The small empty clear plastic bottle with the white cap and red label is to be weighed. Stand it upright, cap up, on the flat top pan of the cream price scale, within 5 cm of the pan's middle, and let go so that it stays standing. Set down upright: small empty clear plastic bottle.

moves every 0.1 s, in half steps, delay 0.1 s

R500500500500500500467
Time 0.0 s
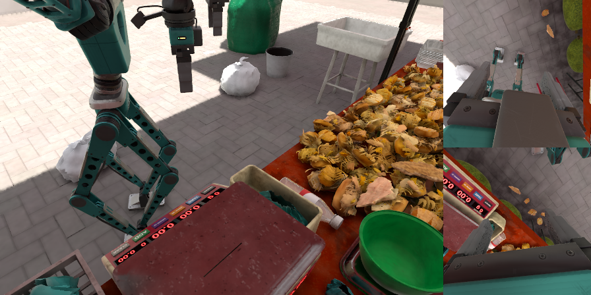C538 R483574406500600500483500599094e421506368 L500569495500600500517500401094e473525563

R502508497502494497500
R508520491506484495500
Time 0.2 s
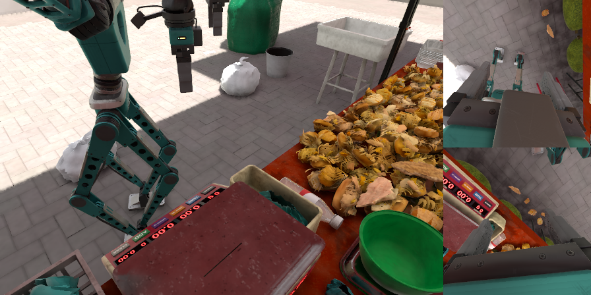C538 R483574406500600500483500598094e421506368 L500569495500600500517500401094e473525563

R523530484510470490500
R541536475511456484500
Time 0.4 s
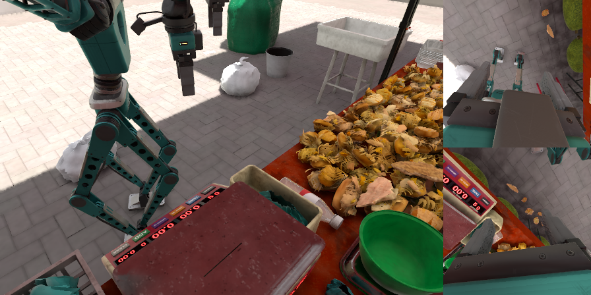C538 R484577405503600503475497597080e420508367 L500569496500600500517500401094e473525563

R560534469510446482500
R575530464507440483500
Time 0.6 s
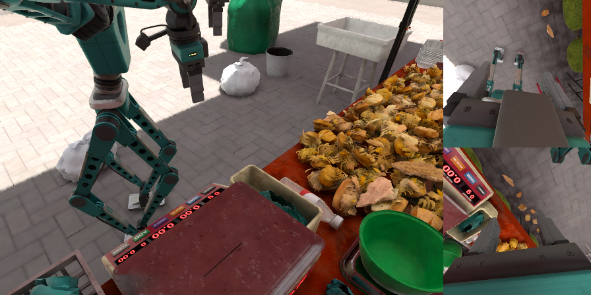C538 R489581402508599509457495590062e419513365 L500569496500600500517500401094e473525563

R587526462502436482500
R593522460498434482500
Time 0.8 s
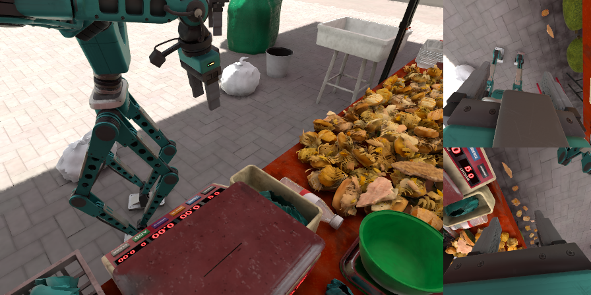C538 R498584398512598514437497578061e423519363 L500569495500600500517500401094e473525563

R598518460492434483500
R597516458487436484500
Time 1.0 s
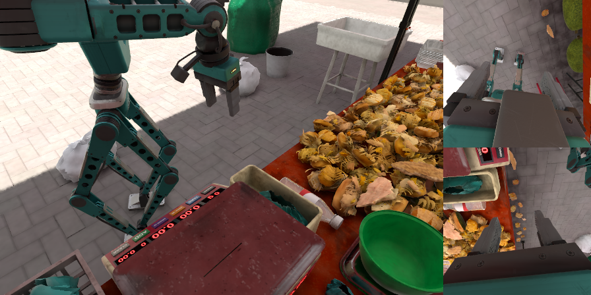C538 R509586393515598516420502559061e429528361 L500569495500600500517500401094e473525563

R595516456480440486500e588644524
R594514458474442489500e593608542
